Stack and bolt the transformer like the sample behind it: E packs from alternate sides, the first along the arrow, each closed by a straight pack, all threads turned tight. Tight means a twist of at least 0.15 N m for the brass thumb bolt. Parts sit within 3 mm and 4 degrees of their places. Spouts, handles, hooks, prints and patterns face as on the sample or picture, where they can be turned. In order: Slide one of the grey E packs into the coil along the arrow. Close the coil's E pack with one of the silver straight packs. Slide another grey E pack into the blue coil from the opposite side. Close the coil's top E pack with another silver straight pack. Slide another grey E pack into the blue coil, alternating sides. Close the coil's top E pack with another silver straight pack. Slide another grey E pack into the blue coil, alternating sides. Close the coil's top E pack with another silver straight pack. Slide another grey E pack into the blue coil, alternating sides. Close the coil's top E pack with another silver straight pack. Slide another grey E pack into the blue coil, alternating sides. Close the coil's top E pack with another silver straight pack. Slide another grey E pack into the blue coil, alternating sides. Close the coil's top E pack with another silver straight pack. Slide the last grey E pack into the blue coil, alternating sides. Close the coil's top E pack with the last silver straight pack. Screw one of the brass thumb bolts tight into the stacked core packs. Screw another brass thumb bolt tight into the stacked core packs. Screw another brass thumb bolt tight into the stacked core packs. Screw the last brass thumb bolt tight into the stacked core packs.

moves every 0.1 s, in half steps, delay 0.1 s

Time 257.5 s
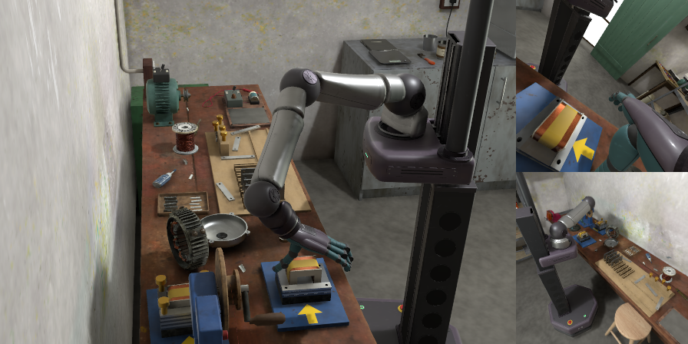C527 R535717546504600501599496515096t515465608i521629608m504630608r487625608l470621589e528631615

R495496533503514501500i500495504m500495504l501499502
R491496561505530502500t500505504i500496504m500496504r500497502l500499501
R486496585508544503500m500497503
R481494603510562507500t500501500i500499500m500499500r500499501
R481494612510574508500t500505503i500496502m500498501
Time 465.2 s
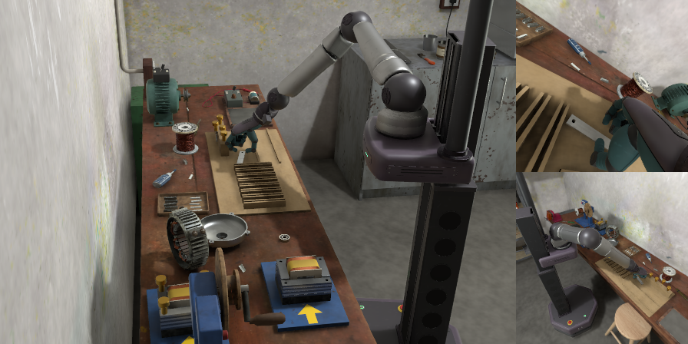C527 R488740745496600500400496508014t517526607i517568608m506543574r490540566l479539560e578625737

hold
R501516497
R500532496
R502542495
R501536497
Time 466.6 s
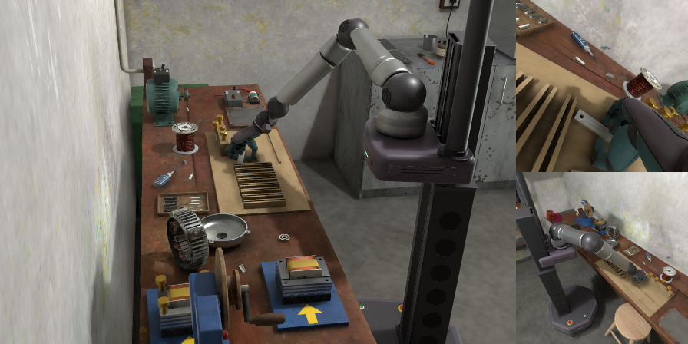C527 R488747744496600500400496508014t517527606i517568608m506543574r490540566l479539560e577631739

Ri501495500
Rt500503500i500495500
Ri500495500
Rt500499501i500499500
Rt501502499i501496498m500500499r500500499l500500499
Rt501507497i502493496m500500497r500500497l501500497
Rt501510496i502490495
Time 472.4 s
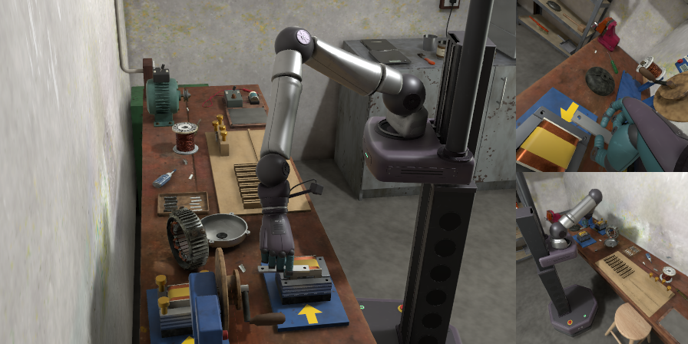C527 R518721548500600506512506401007t519531607i520561609m506545563r490543556l478542550e525613641

hold
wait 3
R502498504
R503498505
hold
hold
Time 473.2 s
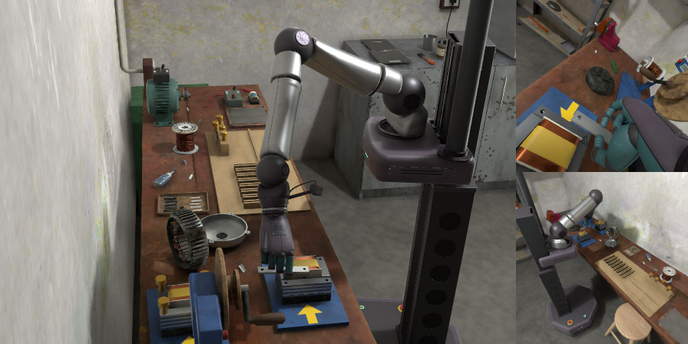C527 R518721548500600506512506401007t519531607i520561609m506545563r490543556l478542550e524614641

hold
R510518502512502501500
R517538503520504504500
R520550504521504503500
R513546505514504502500t500509496i500491496
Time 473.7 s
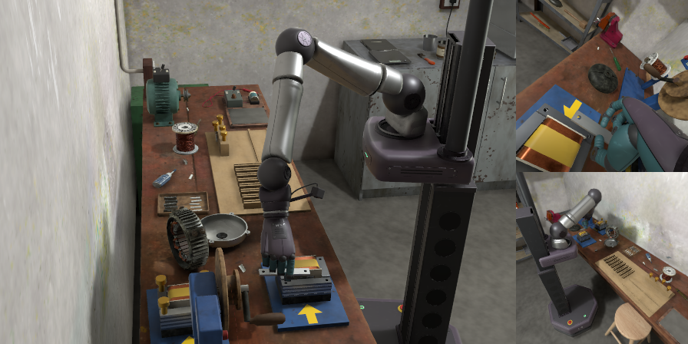C527 R519724549499599511511511401007t519531607i520561609m506545563r490543556l478542550e526613636

R507530506507502501500t500503499i500497499
Rt500499500i500501500
Rt500496500i500503500
Rt500494500i500506500
Rt499493500i499506499m500499505r500498503l500499503
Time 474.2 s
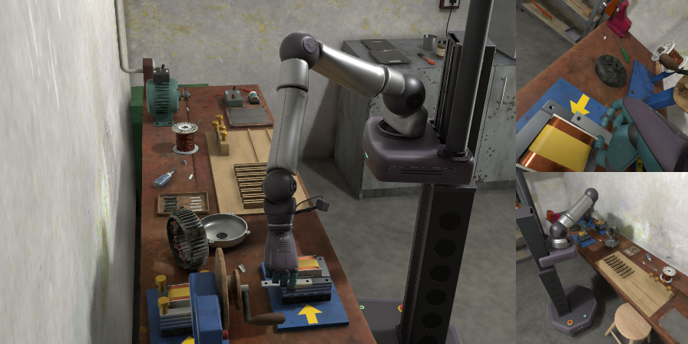C527 R521731549498598518510518402009t519530607i519562609m506545563r490543556l478542550e528614630

Rt499495500i499504499m500499506r500497504
Rt499497499m500500506r500498506l501498506
Rt499500500i499500500m500500506l501499503
Rt499502500m500499505l501498503
Rt500503500r500500502l501499503
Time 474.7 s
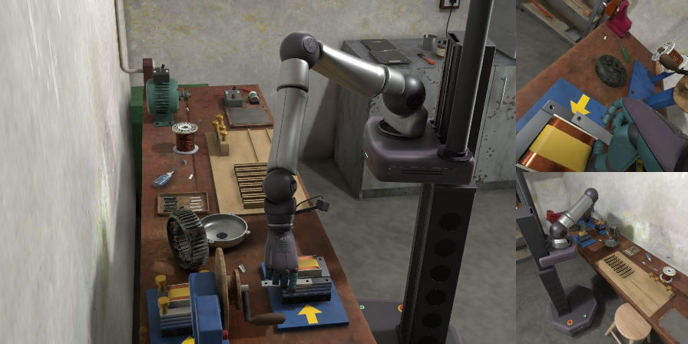C527 R521731549498598518510518402018t517523606i518568608m506544570r490540562l478540556e528614630

Rm500500502r500500502
Rr500500502
Rt500501500r500500502
Rt500504500i500495500l500500501
R502494504493500499500t500505500
R497490503484500499500i500495500
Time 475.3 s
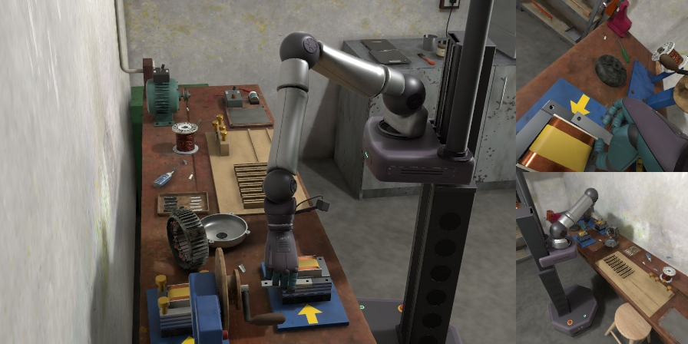C527 R521731549498598518510518402013t517527607i517566608m506544574r490540566l479539559e528613630

R469490503475498498500i501495500
R437492498470498496500t500502500i501495500
R412494494472498497500t500502500i501495500
R411496493479498497500t500503500
R431502494t500503500
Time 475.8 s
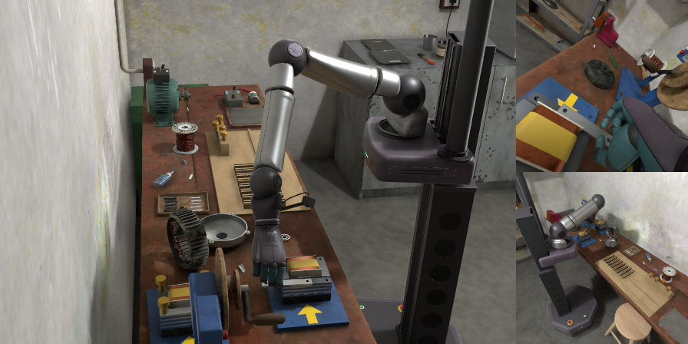C527 R512729548500600501511501401004t517532607i519558608m506544574r490540566l479539560e520624644

R459508497t500503500
R482514499498500501500t500503500
R496518500t500501498i500497498
R505516502t500502500i500499500
R512510503t501503498i501496498m500500499r500500499l500501499
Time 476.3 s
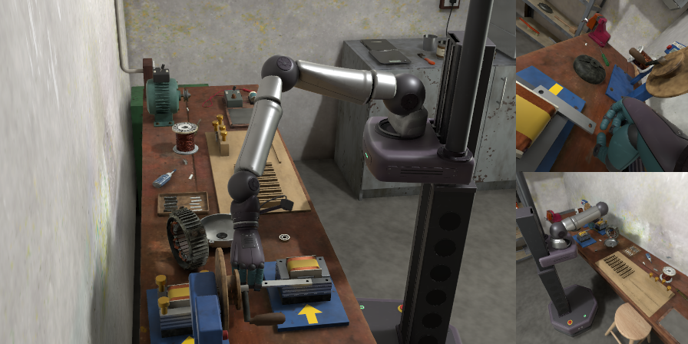C527 R502732547501600496512496401000t517536606i519556608m506544574r490540566l479539560e517634648

R517504503t501507496i501493496m500500497r500500497l500500498
R520500504t500500501i499501501m500500501r500500501l500500501
R526498504i499504502m500500501r500500501l500500501
R534498506m500500502
R538498507
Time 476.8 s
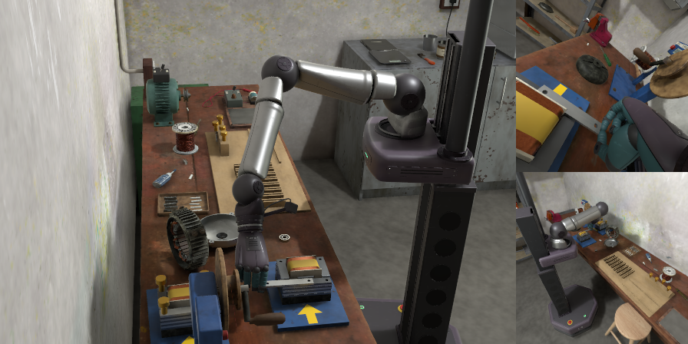C527 R505733547501600496511496401000t518539606i519555607m506543574r490540566l478539559e517633648

R538500507
R540500506
R538500507
R531500506
R522498505
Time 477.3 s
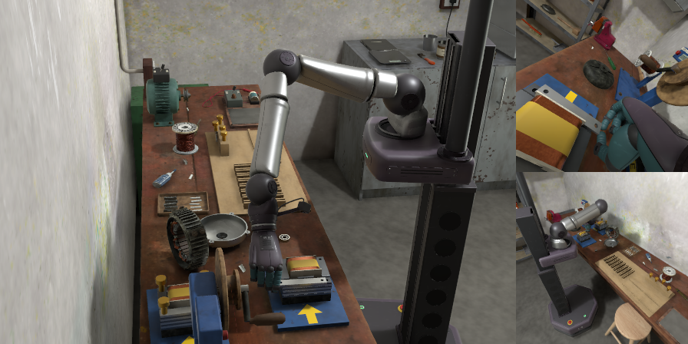C527 R513734548501600496512496401000t518538607i519556608m506544574r490540566l478539560e518629647

hold
hold
hold
R496492500500496500500
R492486497500488500500t500500499
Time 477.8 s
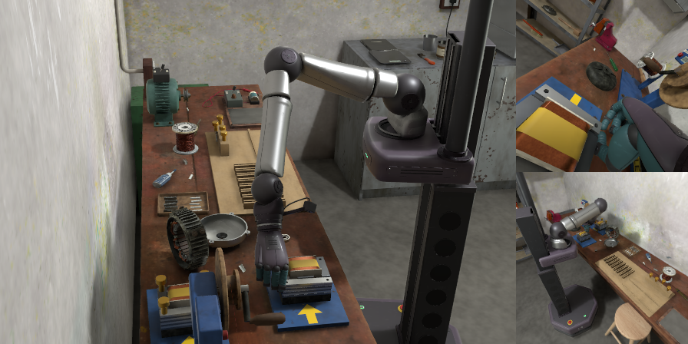C527 R516734549501600496512496401000t517538607i519556608m506544574r490540566l478539560e518628647

R497482484500464500500
R506484471500436500500
R516486462500418500500
R522488466498410501500
R528492474498408501500t500500501
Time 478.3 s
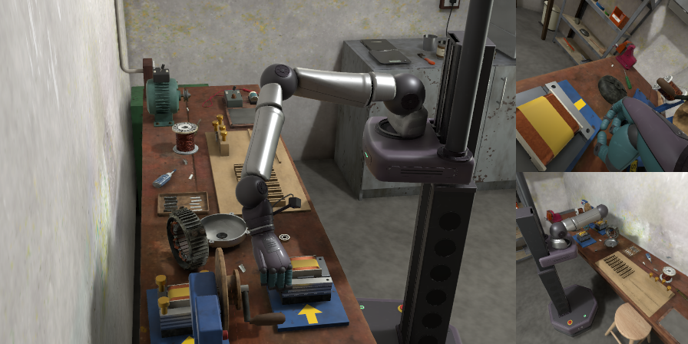C527 R516731543502600497549496413000t517538606i519556608m506544574r490540566l478539560e516639646

R533496485500408500500
R538500491500408500500
R539502500502408499500
R544502504502408499500
R545504508502412499500
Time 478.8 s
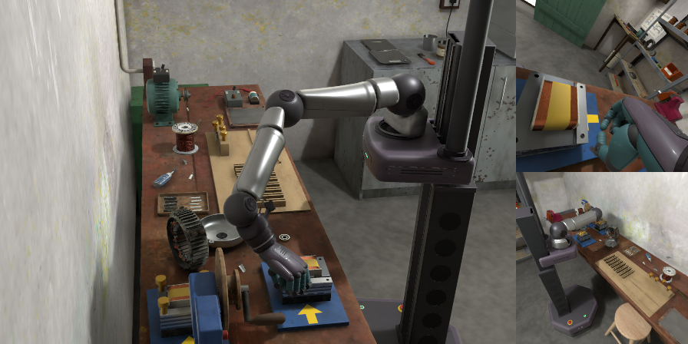C527 R524731540504600498594496467000t517538607i519556608m506544574r490540566l478539560e520651629

R552506512500422500500
R553510515500438500500
R544510519500462500500
R530508522
R513504523e491504519
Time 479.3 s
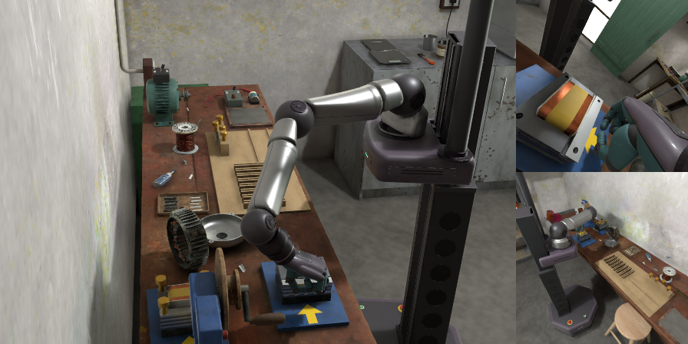C527 R534733543505600500599495515000t517538607i519556608m506544575r490540566l478539560e525652615

R505502524
R500500520
R500498515
hold
R502494504
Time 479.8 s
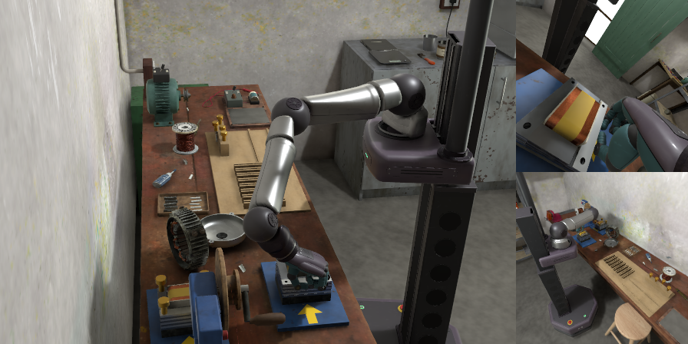C527 R534733547505600500599495515000t517538607i519556608m506544574r490540566l478539560e523652620

R502478495
R504452489
R504420489
R505400496
R503420501
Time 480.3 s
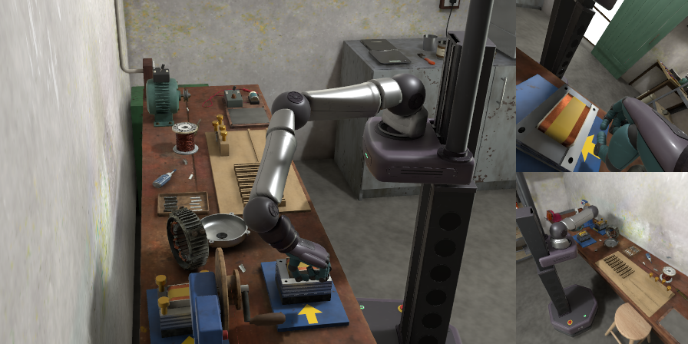C527 R535724546505600500599495515000t517538607i519556608m506544574r490540566l478539560e523648619

hold
hold
hold
R503498501
Rt500496504i499505506m500500504
Rt500483514i498519516m499502519
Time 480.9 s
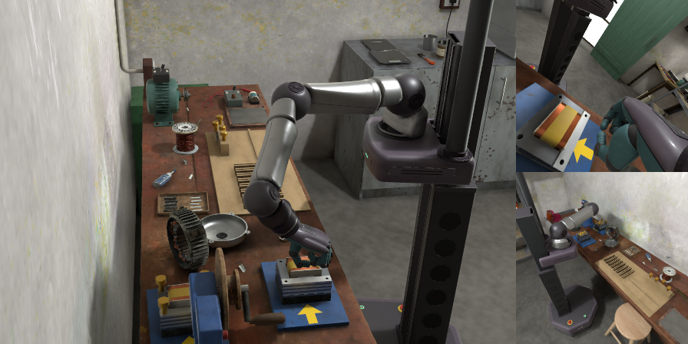C527 R535716546505600500599495515000t517538607i519556608m506543575r490540566l478539560e523643621

Rt500467518i499536517m497528543
Rt498459511i505538509m498554544
Rt498469502i505528500m501552527
Rt498483498i506513498m503532506
Rt499493499i503505499m502516500
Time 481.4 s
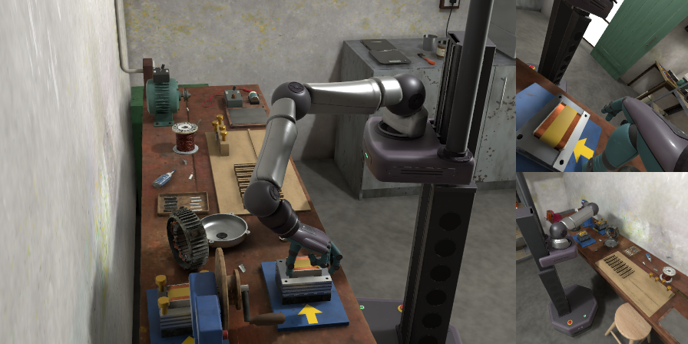C527 R535716546505600500599495515091t516493624i521603625m505595626r490540566l478539560e523643620

hold
Rt500499500
hold
hold
R502484504500502500500t500511502i500490501m500490500
R499470512500504500500t500512502i500488501m500488500
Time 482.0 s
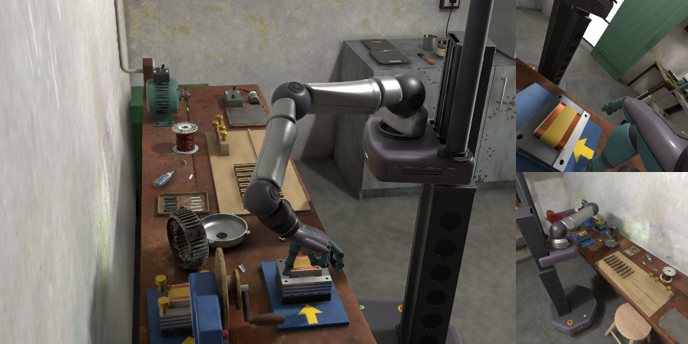C527 R535716546505600500599495515096t515488623i524604625m506606625r490540566l478539560e523643620

R490458544503510501500t500513501i500489500m500489500
R480460582504518500500t500508500i500492499m500488500e472468588
R468472618508524498500i500491500m500488500
R462486638512526497500t500504499i500489500m500488500
R460494648514526496500t500508500i500489500m500488500
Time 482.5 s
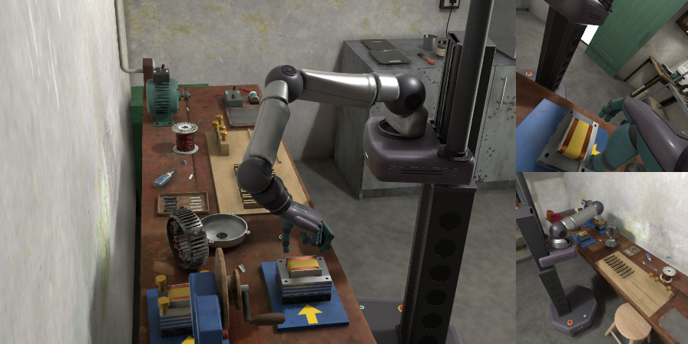C527 R530709561505600503600495503066t515504625i523585626m506585626r490540566l478539560e519636634

R461498650515524495500t500510500i500495500m500495500
R460498653516526497500t500509500i500495500m500495500e500478621
R458500653515528495500t500508500e509480619
R458500653512532497500t500501499i500496499m500496499e516486627
R460500653508534494500t501508499i500494499m500494499r500500498l501500498
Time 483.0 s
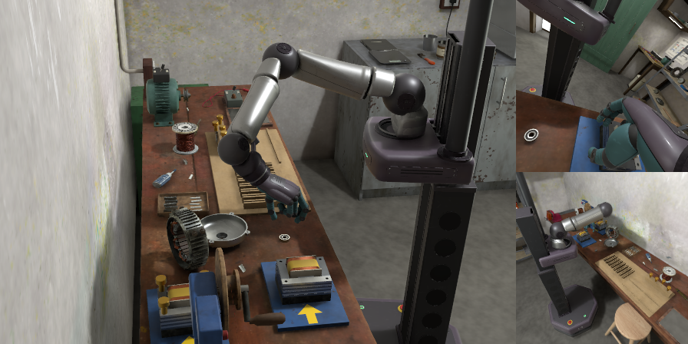C527 R520709594510599513598493482043t515517625i523575626m506575626r490540566l478539560e517630663

R460500653502540495500t500504499i500498499m500498499r500501500l501500500
R459498651495546494500t500512498i500496499m500496499r500500499l500500499
R461498650488554492500t499499501i500503501m500503501r500500501l500500501
R461500650484562490500t500497501
R463500649479568488500r500500501e587526643
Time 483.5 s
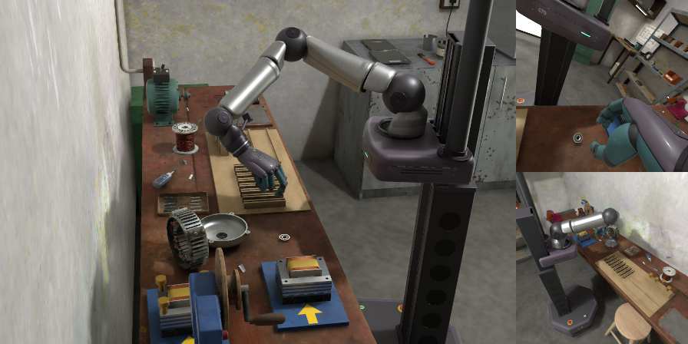C527 R511709628518598505585487450034t515523624i523572625m506572625r490540565l479539559e526627694

R462500647478574486500
R463500645477578484500
R463502645478582481500
R463502645479584479500
R465502644483584477500
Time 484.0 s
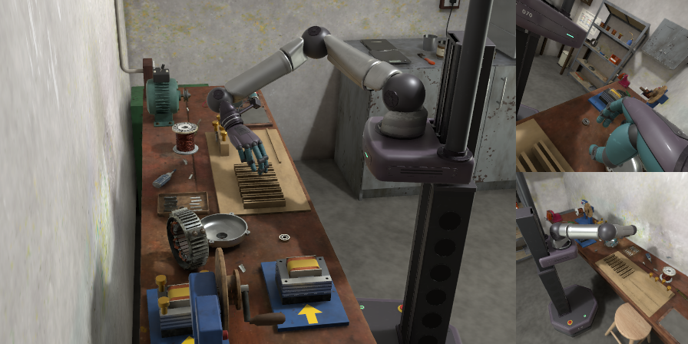C527 R502709659525594475540467415039t515520625i523574626m506574626r490540566l479539559e547634723

R464502642490582478500
R466500641498580477500e575516545
R466500641506578480500
R466500641513574481500
R464498642522570486500
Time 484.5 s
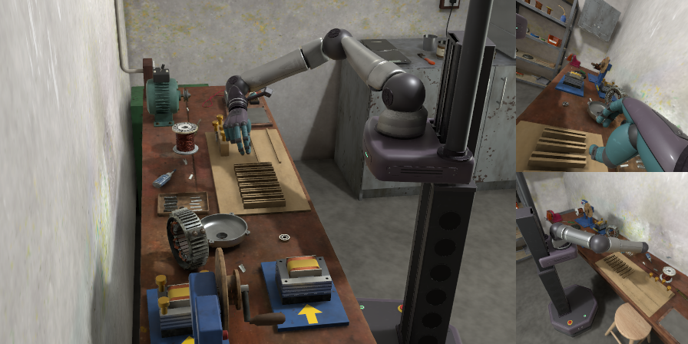C527 R493709691518589457477462411039t515520625i523574626m506574626r490540566l479539559e565639736

R463496640530566488500
R464496642536564492500
R464496642540560495500
R462496643541554499500
R461496641542550501500
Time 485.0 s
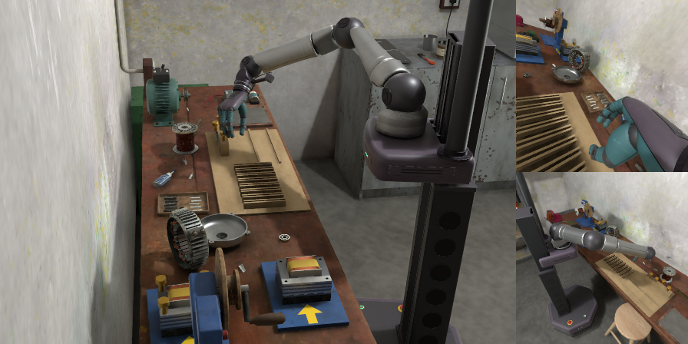C527 R484709724507596473433485428039t515520625i523574626m506574626r490540566l479539559e573630737

R461498641538546502500
R462504634535542504500
R468520616526536504500
R474536591519528502500
R485544553510520502500
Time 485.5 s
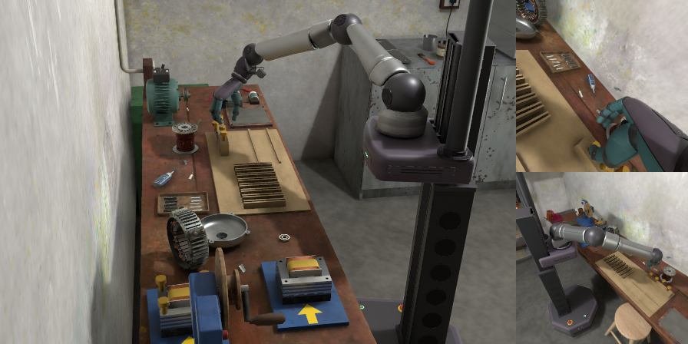C527 R475711754501600496412499452039t515520625i523574626m506574626r490540566l479539559e571627735

R492540521505512502500
R500524504
hold
hold
hold
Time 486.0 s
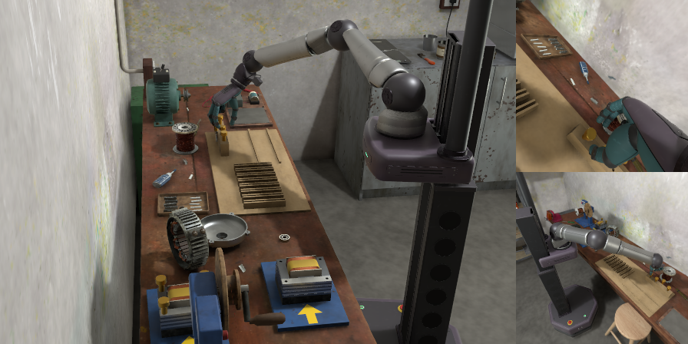C527 R473718760500600499409500459039t515520625i523574626m506574626r490540566l479539559e568631736

hold
R501498497
R502498495
R501498493
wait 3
R500516496
R499534494
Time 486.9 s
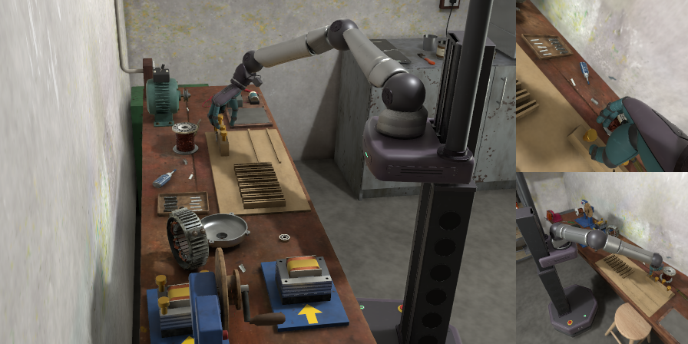C527 R473718759500600500409500459039t515520625i523574626m506574626r490540566l479539559e568631736

R499544494
R500538496
R503522497
R503510497
hold
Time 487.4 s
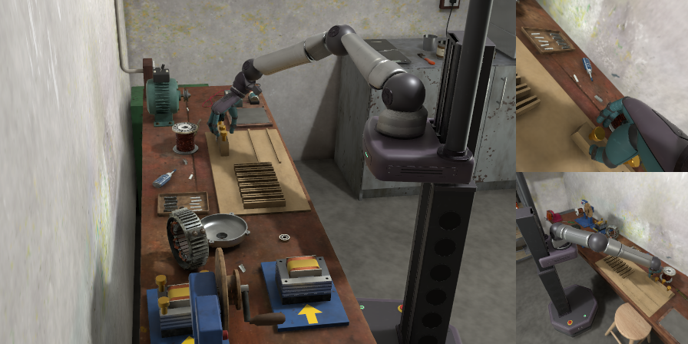C527 R473726758500600499409500459039t515520625i523574626m506574626r490540566l479539559e567636736

Rt500507500i500493500m500493500
Ri500488500m500488500
Rt500506500i500494500m500494500
Rt500505500i500495500m500495500
Rt500505500
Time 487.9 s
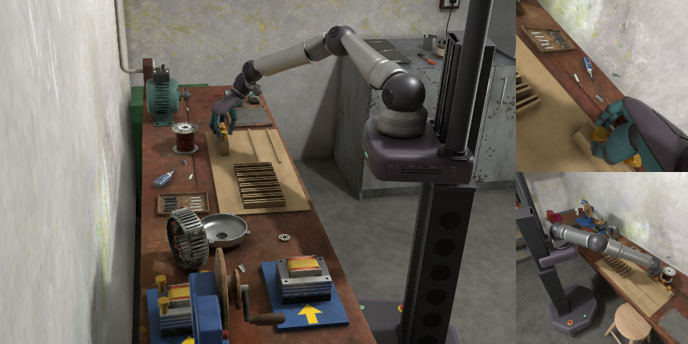C527 R473726758500600500409500459024t515526625i523564626m506565626r490540566l479539559e567636736

Rt500502499i500497499m500498499
Rt500506498i500496498m500496498r500500498l500500499
Rt500507498i500496499r500500497l501500497
Rm500496499
R502496499r500500497l501501497
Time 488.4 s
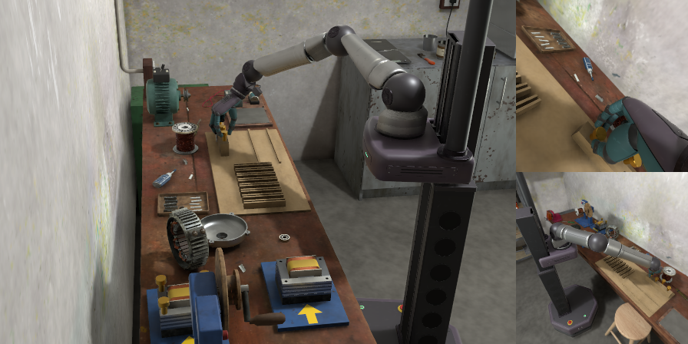C527 R473726758500600500409500459019t515529624i524562625m506563625r490540564l479539558e567636736

Ri499496499r500500497
Rl500500498
Rr500500497l500500498
hold
R501492497
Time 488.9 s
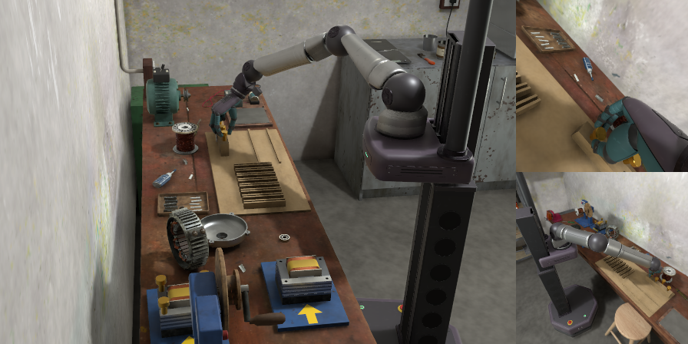C527 R473726758500600500409500459018t515529624i524562625m506563625r490540560l479540554e567636736

R501480497t501507498r500501499l500501499
R501456497
R502426499e514460496
R504396494500494500500r499501499l500501499
R508374483500486500500
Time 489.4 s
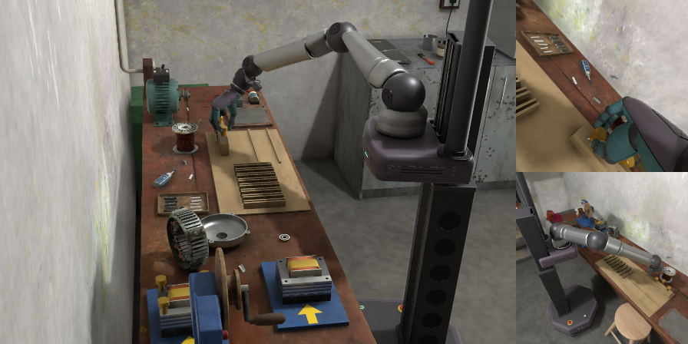C527 R473720758500600500409500459018t515529624i524562625m506563625r490541558l479541553e568632736

R519380454500476500500
R532408417500470500500
R545446382499464498500
R552474364499462498500
R553490357500460500500
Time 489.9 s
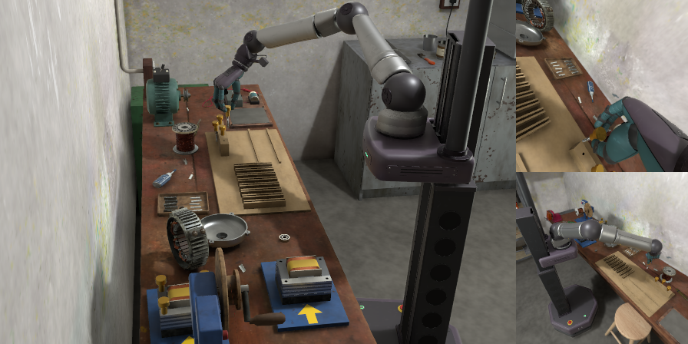C527 R477698746500600500418500443018t515529624i524562625m506563625r490542558l478542552e575616733

R554498354500456500500
R554498354500454500500e524472491
R554498354499452498500
R554498354497452499500
R555498356498450501500
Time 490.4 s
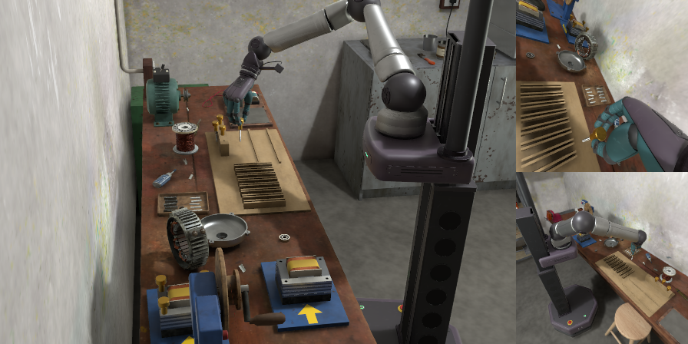C527 R489697714500600500441500419018t515529624i524562625m506563625r490542558l478542552e582607730

R555498356498448501500
R555498356500448500500
R554498354499448498500
R554498354499448498500
R555498356500446500500
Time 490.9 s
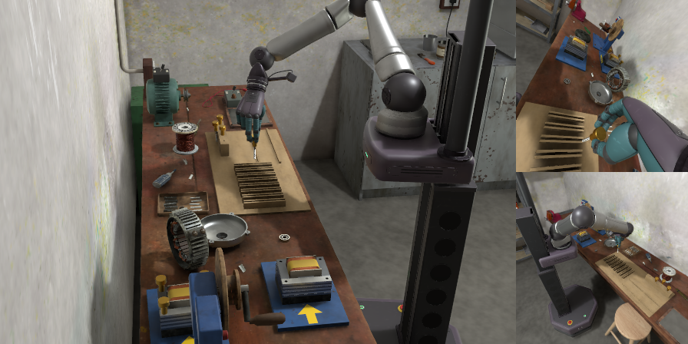C527 R501697682500600500477500403018t515529624i524562625m506563625r490542558l478542552e580602727

R555498356500446500500
R555498356498446501500
R555498356497448499500
R554498359498448501500
R554498359500450500500
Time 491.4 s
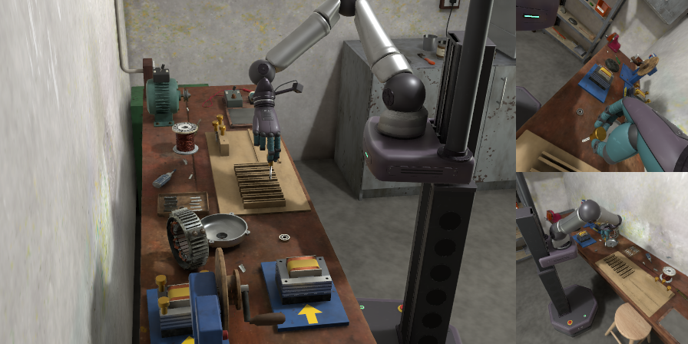C527 R513697650500600500518500402018t515529624i524562625m506563625r490542558l478542552e567601720

R553498357500450500500
R555498356500452500500
R555498356498454501500
R556496358498456501500
R554496359498458501500
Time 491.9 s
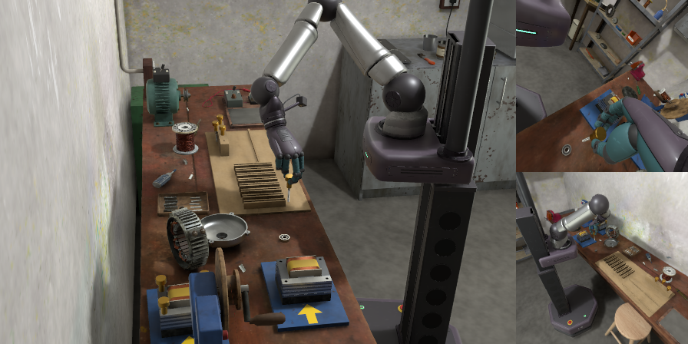C527 R526697618500600500554500416018t515529624i524562625m506563625r490542558l478542552e547601705

R554498359499460498500
R554498359499462498500
R554498363500464500500
R547510382498470501500e447534385
R538532410498478501500e457542407
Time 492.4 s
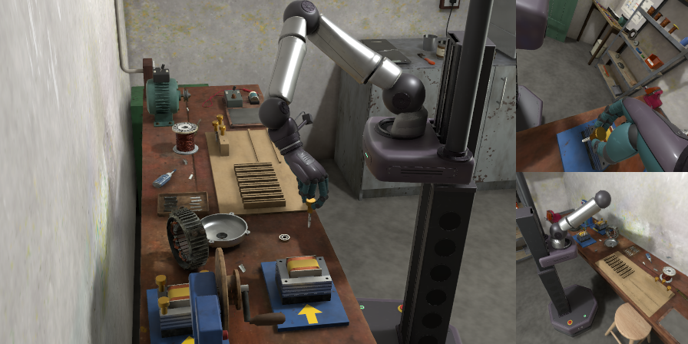C527 R537696586501600500577500437018t515529624i524562625m506563625r490542558l478542552e530606678

R523546445498488501500
R512542474498494501500
R505528491
R503514501
hold
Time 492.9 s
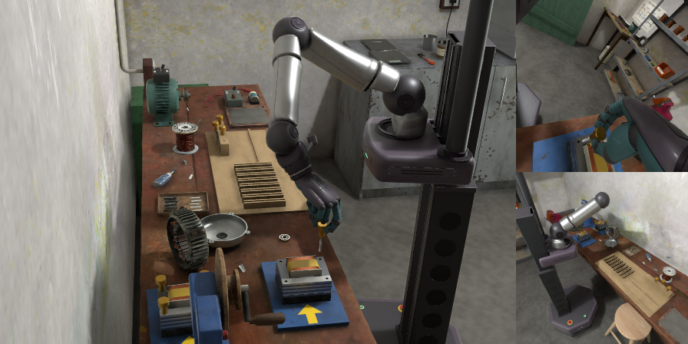C527 R542704573500600500584500445018t515529624i524562625m506563625r490542558l478542552e524613664

hold
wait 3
R502498504
R503498505
hold
R502496504t502506499m500496498r500501500
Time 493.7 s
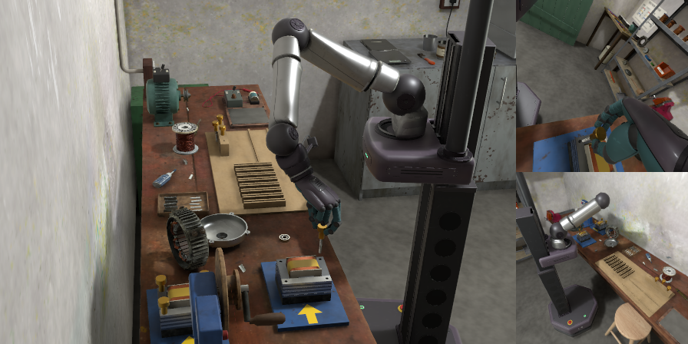C527 R543705574500600500584500445018t515529624i524562625m506563625r490542558l478542552e523613664

hold
hold
hold
R502508504
R502516504
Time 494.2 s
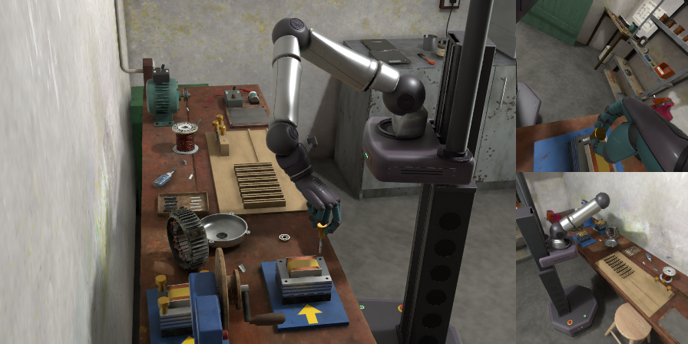C527 R543705574500600500584500445018t517529624i524562625m506562625r490542558l478542552e524613664

R502522504
R502518504
R503512503t500507498
hold
hold
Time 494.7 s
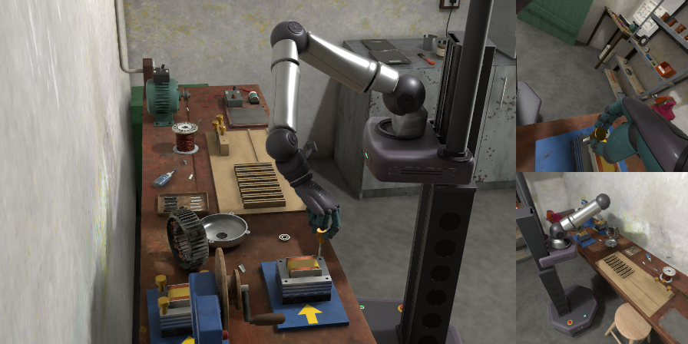C527 R543709574500600500584500445018t516529624i524562625m506562625r490542558l478542552e522615664

R501498502
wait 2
R503502501
R503506501
R503510501
R501512502t499507499
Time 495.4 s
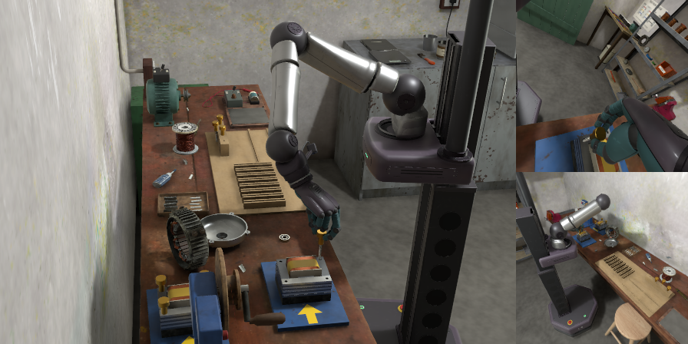C527 R543710574500600500584500445018t516529624i524562625m506562625r490542558l478542552e522616664

R501512502
R503512501
R503510501
R503510501
R501512502
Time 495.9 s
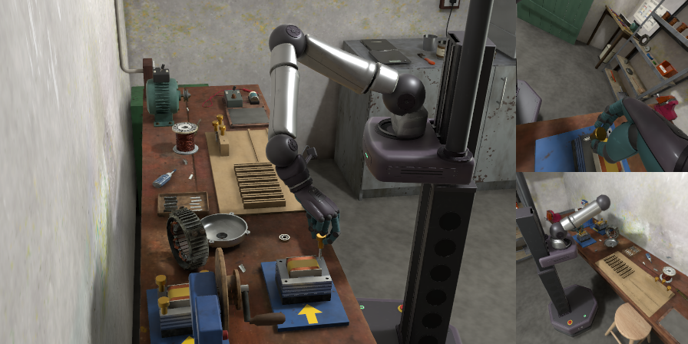C527 R543713574500600500584500445018t515529625i524561625m506562625r490542558l478542552e522617663

R501498502
R502496504m500498500
hold
hold
hold
